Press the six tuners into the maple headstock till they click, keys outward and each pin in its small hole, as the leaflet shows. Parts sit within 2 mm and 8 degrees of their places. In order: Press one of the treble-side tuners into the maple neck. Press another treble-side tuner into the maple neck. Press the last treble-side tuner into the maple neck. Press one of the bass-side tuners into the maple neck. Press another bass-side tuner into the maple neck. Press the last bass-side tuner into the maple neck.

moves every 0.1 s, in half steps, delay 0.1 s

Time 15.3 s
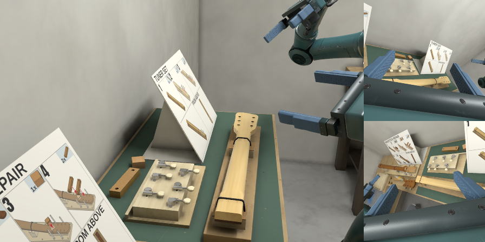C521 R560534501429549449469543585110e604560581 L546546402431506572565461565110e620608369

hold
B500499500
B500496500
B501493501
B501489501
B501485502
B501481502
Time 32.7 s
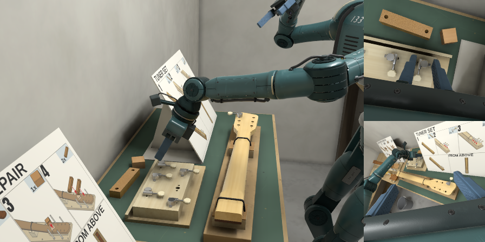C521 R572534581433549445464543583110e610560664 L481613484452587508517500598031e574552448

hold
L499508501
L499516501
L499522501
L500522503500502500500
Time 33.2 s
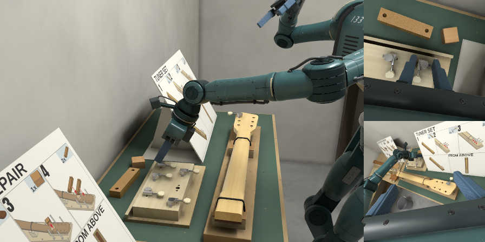C521 R572534581433549445464543583110e610560664 L481616484452588508517500598031e574553449

L501516501
L500512500500500500497
L500508500
L500506500500500500497
hold
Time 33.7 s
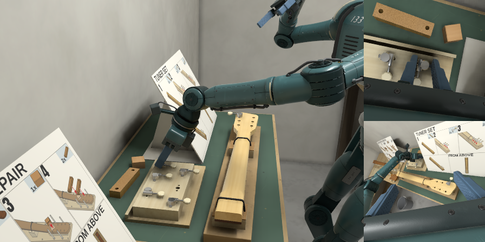C521 R572534581433549445464543583110e610560664 L481619484452587509518500598026e574554450

L500502500500500500497
hold
L500502500499500499497
hold
L500502500500500500497
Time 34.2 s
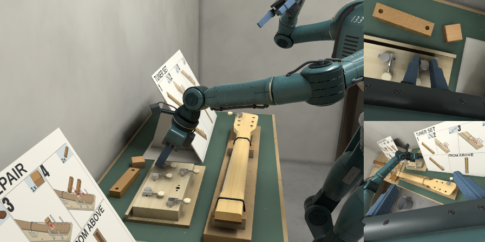C521 R572534581433549445464543583110e610560664 L481619484453588508518500598022e574554450

hold
hold
hold
L500492500
L500478500
L499456499
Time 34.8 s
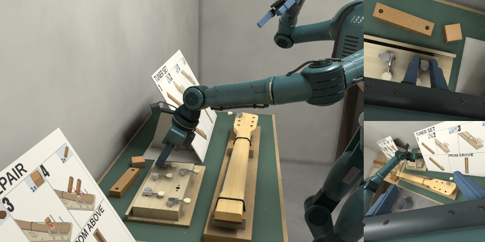C521 R572534581433549445464543583110e610561664 L481617484452588509518500598022e574553449

L504440501500502500500
L517436508500512500500
L536442515500524500500
L563452528500540500500
L585464539500556500500
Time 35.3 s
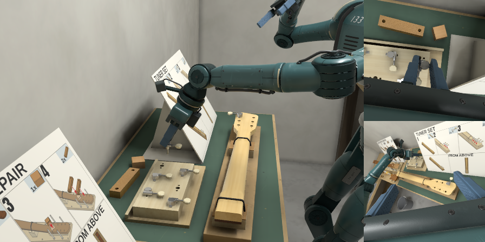C521 R572534581433549445464543583110e610560664 L489602488454587517535501594022e579548442

L597476547501568499500
L600484553500574497500
L597490556500576497500
L591494558501580499500e515498487
L584498560501582499500e501498499
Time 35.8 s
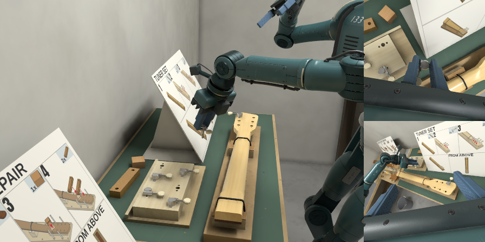C521 R572534581433549445464543583110e610560664 L514597502475588541586501550022e588547434

L576500560501580499500e485500513
L567500560501580499500
L561500560501580499500
L557500559500580497500
L550500557499580499500
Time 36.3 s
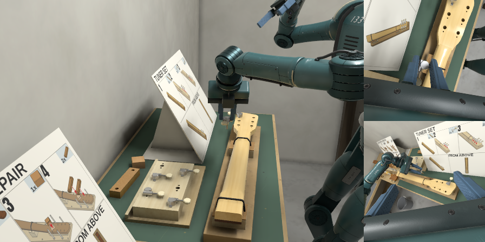C521 R572534581433549445464543583110e610560664 L533597518511588547597500478022e580548440

L542500558500580500500
L536500558501578499500
L532500556501578499500
L527500555500578500500
L523500556500580500500e456496597
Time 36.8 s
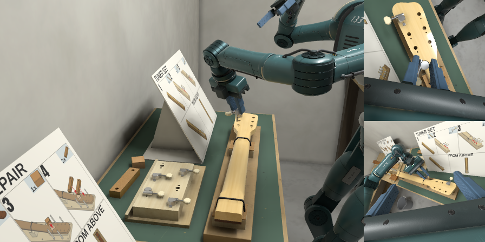C521 R572534581433549445464543583110e610560664 L542597534540588527556500417022e567550460

L518500556500578500500e462490602
L515500556500576503500
L513504552500574503500
L509508542500560500500
L506514531500544500500e495492559
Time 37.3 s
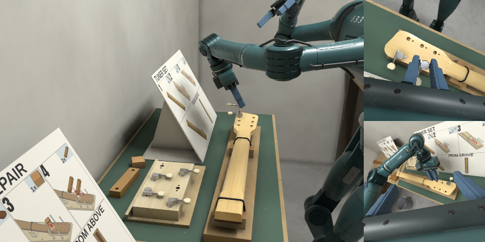C521 R572534581433549445464543583110e610560664 L546598548547588495491499400022e560549487

L503514517500526500500e499490533
L501512507e500488511
L499508501501502501500e500494500
hold
L500500500
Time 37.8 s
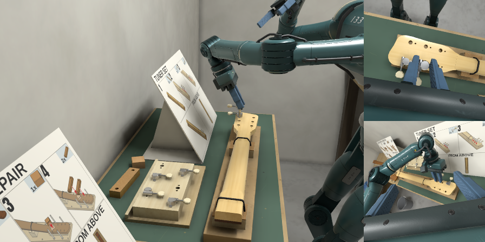C521 R572534581433549445464543583110e610561664 L547601551546588490479500402022e559547492

hold
L500502500500500500490
L503508500500500500490
L503514500500500500490
L501520499
L500526500
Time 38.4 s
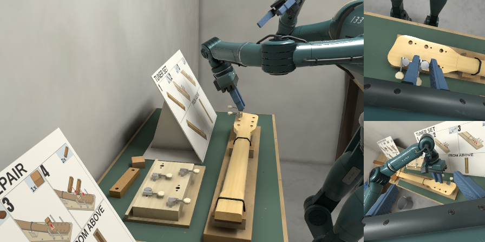C521 R572534581433549445464543583110e610561664 L547603551546588490479500402022e560548491

L500528500
L500526500
L500522500
L500520500
L503520500
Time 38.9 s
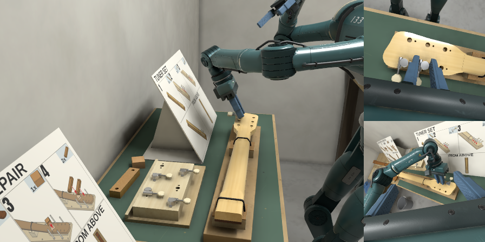C521 R572534581433549445464543583110e610561664 L547610551546588490479500402022e560552492

L506520500
L506520500
L507526499501502499500
hold
hold
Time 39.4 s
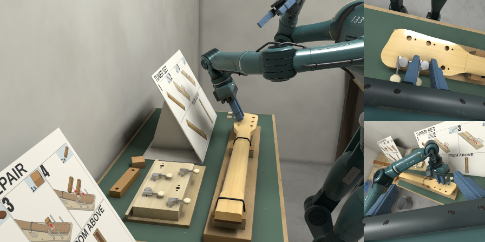C521 R572534581433549445464543583110e610561664 L547611551545589490478500402022e560552492

L506514500
L503506500
L503500500
L503496500
L503494500
hold
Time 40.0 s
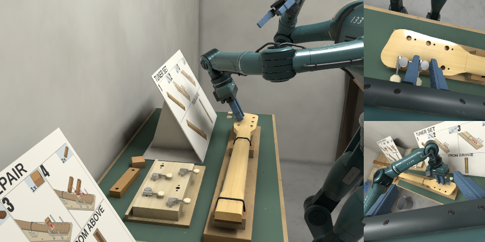C521 R572534581433549445464543583110e610561664 L547611551545589490478500402022e560552492

hold
L501494501500500500510
hold
hold
hold
L500496500
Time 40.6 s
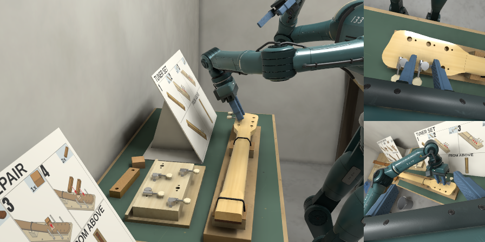C521 R572534581433549445464543583110e610561664 L547611551545589490478500402032e560552492

L501488499
L497478494500496500500
L494468489499488499500
L488466472499474499500
L478474451500454500500
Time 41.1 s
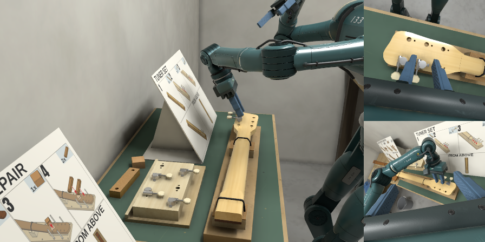C521 R572534581433549445464543583110e610561664 L546605549546588493485500401032e560549487

L470486434501436499500
L465494421501426499500
L461498414500420497500e534496391
L459500413500418497500e543496396
L457500413500418500500e550496400
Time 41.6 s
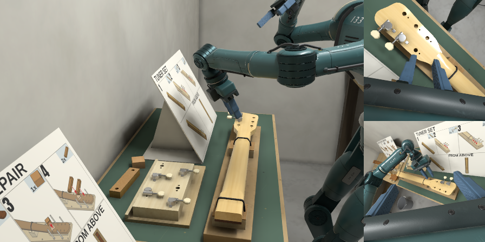C521 R572534581433549445464543583110e611560664 L537602529542588523548500412032e567548460

L455502411500418500500e553494409
L452502411500418500500
L447500411500418500500
L442500410500418500500
L437500407500418500500
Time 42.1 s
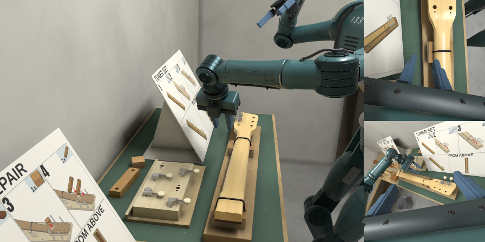C521 R572534581433549445464543583110e610561664 L524602504514587547596500471032e582547439

L431502407501418501500
L427502409501418501500
L423502407500418500500
L417504408500420500500
L411508408499420501500e490496507
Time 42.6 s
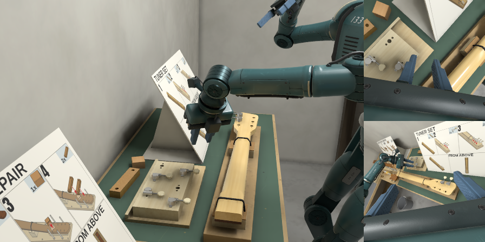C521 R572534581433549445464543583110e610561664 L504602478477587544588500547032e588547433

L410514409499420501500e478494517
L411518413500424503500
L411524416499426501500
L424528429499438501500
L444530448499454501500
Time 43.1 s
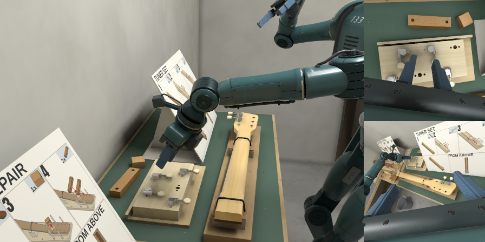C521 R572534581433549445464543583110e610560664 L481607454453586518536500593032e580548441

L466528469499472501500
L484522487497488500500
L494514497497496500500
L499508501
hold
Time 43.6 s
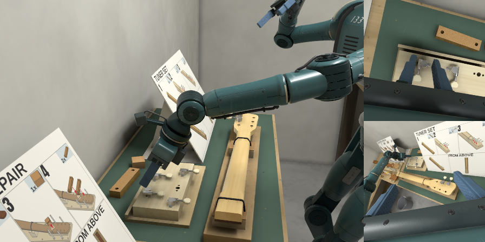C521 R572534581433549445464543583110e610560664 L475613448450586509518501598032e576551447

hold
hold
L499506501501500501500
L499514501
L499522501
L499524501
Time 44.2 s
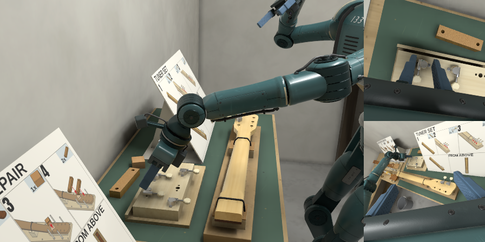C521 R572534581433549445464543583110e610561664 L474615448450586509518500598032e575552447

L500520503
L500512500500500500497
L500508500
L500506500500500500497
hold
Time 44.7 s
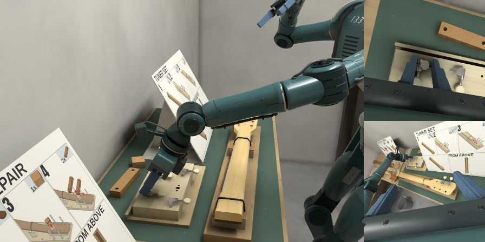C521 R572534581433549445464543583110e610561664 L474619448450586509518500598026e575554448

L500500500500500500497
hold
L500500500500500500497
L500498500
L500490500
